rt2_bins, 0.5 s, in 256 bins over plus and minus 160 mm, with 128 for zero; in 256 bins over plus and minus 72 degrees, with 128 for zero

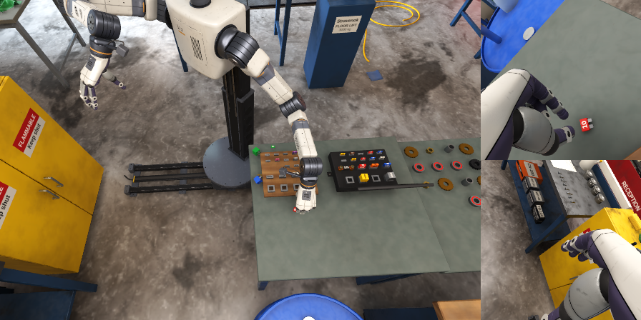R 520 18 1380, 0 0 -100, 100 0 0, 96, tips 15 -12 123, 21 106 124, 4 106 125, -13 107 122, -28 104 102. L 242 681 939, -9 -6 -99, -81 -57 10, 2, tips 15 -34 125, 16 -59 126, 6 -44 74, -10 -40 66, -21 -39 59. Base. Camera 674 793 2019, -35 -36 -86, -67 74 -4

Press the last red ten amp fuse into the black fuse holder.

0 128 128 128 128 128 128 0 128 128 128 128 128 128 128 128 128 128 128 128 128 128 128 128 128 120 133 120 105 248 128 128 128 128 128 128 128 128 128 128 128 128 128 128 128 128 128 128
